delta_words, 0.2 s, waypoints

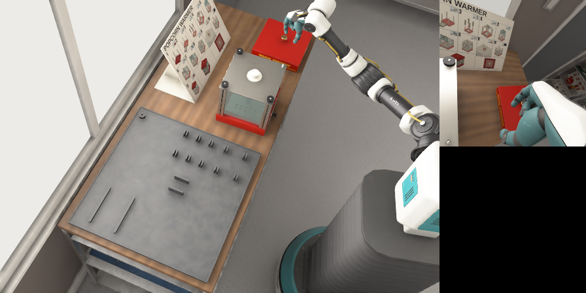R 383 1293 1295, -1 99 -12, -48 10 87, 29, tips 15 16 124, 15 77 125, 6 44 74, -10 40 66, -22 39 59. Base. Camera 1583, 7 86 51, 100 -8 0

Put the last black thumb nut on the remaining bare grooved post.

R right 2 up 1 near 1 tipaway 0 open 1t501500500m500500499r500501500l500500499 B504498509
